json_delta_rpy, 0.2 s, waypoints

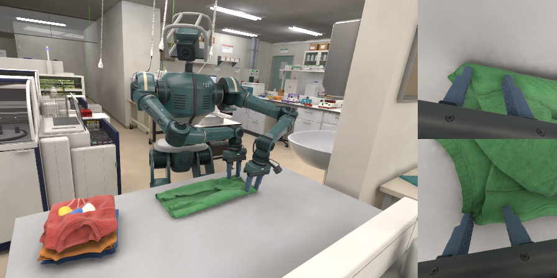R 265 178 827, 14 -1 -99, 23 -97 4, 44. L 403 197 828, -12 -9 -99, 23 -97 7, 45. Base. Camera 1178 -322 1292, -89 35 -27, 35 93 6

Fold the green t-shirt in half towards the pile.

{"right": {"position": {"x": 0.6, "y": 0.2, "z": -2.6}, "rotation": {"roll": -0.1, "pitch": -0.1, "yaw": 0.0}}, "left": {"position": {"x": 0.0, "y": 0.1, "z": -2.0}, "rotation": {"roll": -0.7, "pitch": -0.2, "yaw": 0.0}, "grip": 0.38}, "base": {"forward": 0.1, "left": -0.1, "turn_left": 0.0}}
